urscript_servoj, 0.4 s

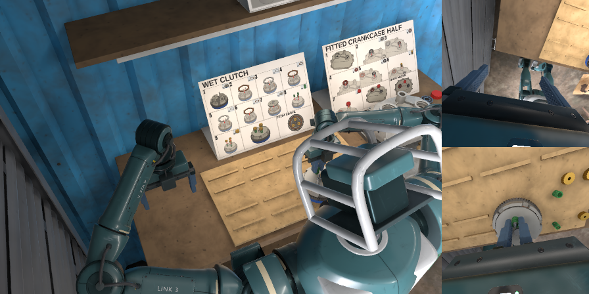R joints 93 48 -95 112 -89 87 -116, 421 -186 95, 0 0 -100, 0 -100 0, 15. L joints 136 68 -97 110 -60 116 -131, 336 320 338, 0 -1 -100, 0 -100 1, 110. Torso joints 384. Base. Camera -271 389 1126, 65 -23 -73, -39 -92 -6
servoj([1.6307, 0.8385, -1.6628, 1.9596, -1.5537, 1.5149, -2.0186]) # right
rq_move(221) # right
servoj([2.3704, 1.1798, -1.6991, 1.9213, -1.0409, 2.0186, -2.2938]) # left
rq_move(0) # left
set_torso([0.384])
set_base([0.000, 0.000, 0.0000])

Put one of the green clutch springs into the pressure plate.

servoj([1.6224, 0.8383, -1.6657, 1.9596, -1.5626, 1.5081, -2.0177]) # right
rq_move(188) # right
